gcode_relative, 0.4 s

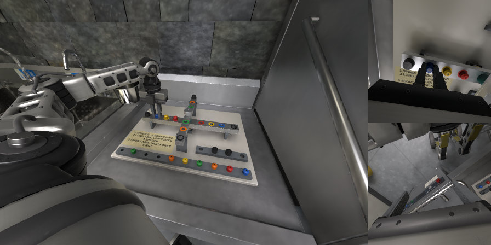R 210 -280 297, 0 0 -100, 0 100 0, 110. L 392 463 87, 1 0 -100, 47 -88 0, 17. Base. Head 40 38. Camera 106 56 415, 60 51 -62, 64 -77 0

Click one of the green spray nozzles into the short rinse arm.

T2 G91 G1 X0.0 Y0.1 Z1.7 A-0.3 B0.3 C0.0 S32.2
